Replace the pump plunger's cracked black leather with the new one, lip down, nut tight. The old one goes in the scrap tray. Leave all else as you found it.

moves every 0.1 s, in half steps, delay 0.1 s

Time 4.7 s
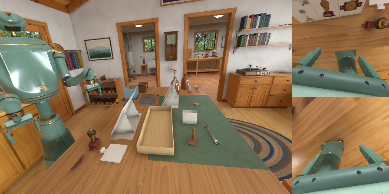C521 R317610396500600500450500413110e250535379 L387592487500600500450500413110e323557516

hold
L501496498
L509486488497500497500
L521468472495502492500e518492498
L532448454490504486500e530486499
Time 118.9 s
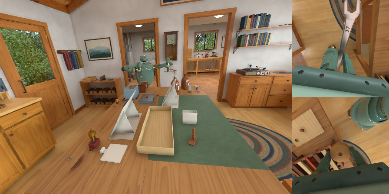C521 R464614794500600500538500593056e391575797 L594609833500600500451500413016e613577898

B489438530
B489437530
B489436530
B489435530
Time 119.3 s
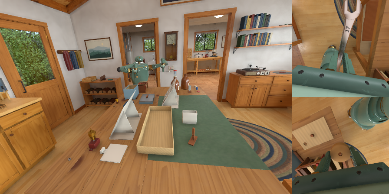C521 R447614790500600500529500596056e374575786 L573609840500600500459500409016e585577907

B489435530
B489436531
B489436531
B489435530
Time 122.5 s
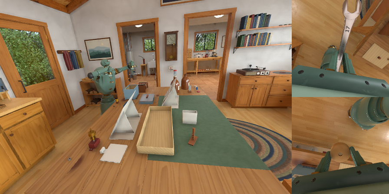C521 R354614727500600500471500596056e296575684 L430608839500600500517500401016e406577903

B497485507
B498488506
B499491504
B499494503
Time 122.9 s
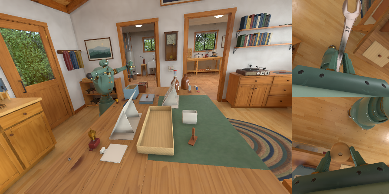C521 R351614724500600501469500595056e295575681 L425608837500600500519500402016e400577901

B499496502
hold
hold
hold
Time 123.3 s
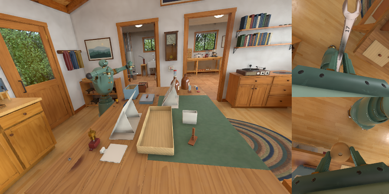C521 R351614723500600501468500595056e295575680 L424608837500600500519500402016e399577900

hold
hold
hold
B501498500
B502494501
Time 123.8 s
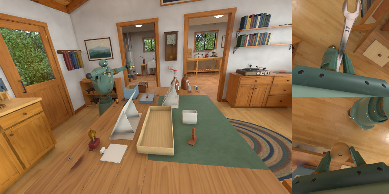C521 R351614723500600500468500595056e295575680 L424609837500600500519500402016e399577900

B503491502
B504488502
B506485502
B507482503
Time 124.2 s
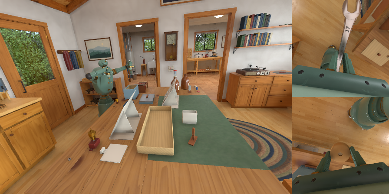C521 R350614719500600500468500595056e294575674 L423609833500600500520500402016e398577895

B508479503
B509476503
B510473504
B511470505
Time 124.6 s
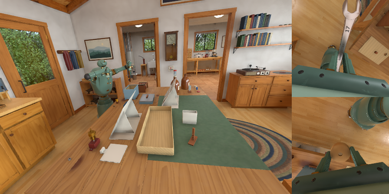C521 R349614709500600500467500594056e293575663 L421609824500600500521500402016e394577885

B513467505
B514464505
B515461506
B516459507
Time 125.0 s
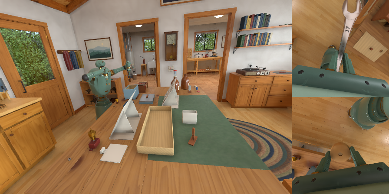C521 R348614694500600500466500594056e293575647 L417609810500600500522500403016e390577871

B516456507
B517454507
B518452507
B519449507
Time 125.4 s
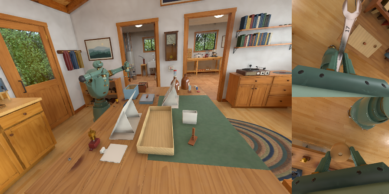C521 R346614675500600500463500593056e292575626 L413608792500600500524500403016e384577852

B520447508
B521445509
B522443509
B523441509
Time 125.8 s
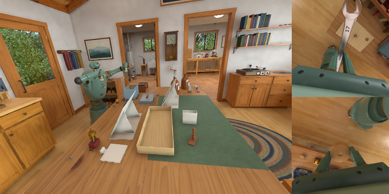C521 R344614651500600500461500592056e292575600 L409609770500600500527500404016e378577829

B523440509
B523438509
B524436510
B525436510
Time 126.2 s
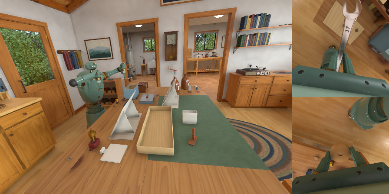C521 R343614625500600500458500591056e292575572 L404609745500600500530500404016e372577802

B525435510
B526433510
B526432510
B526432510
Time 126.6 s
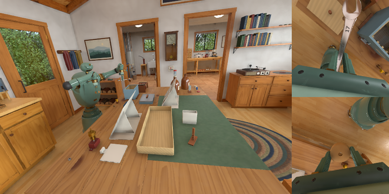C521 R344614595500600500456500590056e294575541 L401609718500600500533500405016e366577774

B526431511
B527430511
B527430510
B527431510
